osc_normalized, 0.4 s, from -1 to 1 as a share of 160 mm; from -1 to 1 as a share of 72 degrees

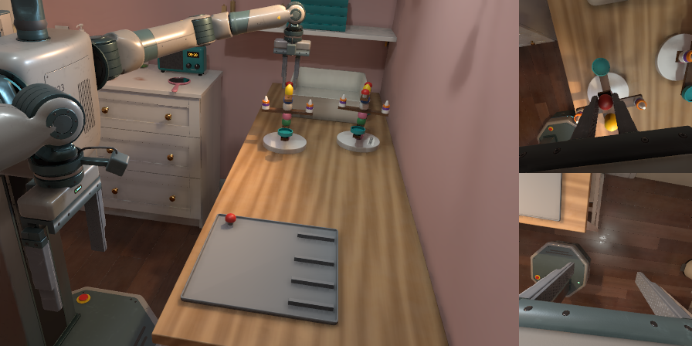R 343 -409 227, 0 0 -100, 0 -100 0, 128. L 571 712 225, 1 0 -100, 100 -1 1, 29. Base. Camera 685 -894 698, -11 88 -47, 99 16 5

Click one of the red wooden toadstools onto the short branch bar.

[0.000, 0.000, 0.000, 0.000, 0.000, 0.000, -1.00, -0.001, 0.002, 0.005, 0.000, 0.000, 0.000, 0.33, 0.000, 0.000, 0.000]
